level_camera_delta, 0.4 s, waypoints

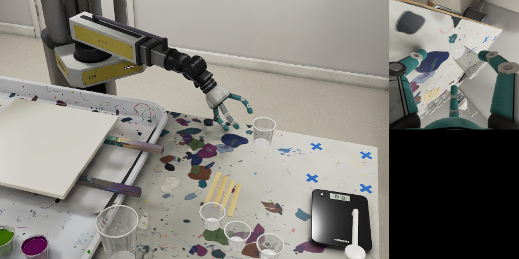R 161 1040 1402, 64 67 -38, 57 -74 -35, 107, tips 0 -65 146, 51 30 147, -52 30 147. Camera 1105, 0 61 79, 100 -1 0

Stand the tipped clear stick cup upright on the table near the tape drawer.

R475459515488500479497t500505501i500500500m500500500
